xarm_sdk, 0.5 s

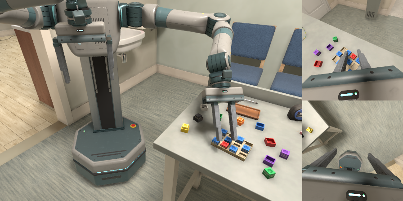R 602 29 228, 0 0 -100, 0 -100 0, 128. L 773 454 53, 67 -7 -74, -11 -99 0, 39. Camera 1201 121 498, -83 15 -53, 18 98 0
right.set_servo_cartesian([601.9, 28.6, 227.9, 179.9, 0.1, 0.0])
right.set_gripper_position(850)
left.set_servo_cartesian([773.1, 454.4, 52.6, -180.0, -42.1, -6.3])
left.set_gripper_position(259)

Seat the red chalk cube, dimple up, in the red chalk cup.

right.set_servo_cartesian([601.9, 28.7, 227.9, 179.9, 0.1, -0.1])
left.set_servo_cartesian([773.6, 454.2, 37.0, -180.0, -42.1, -6.3])
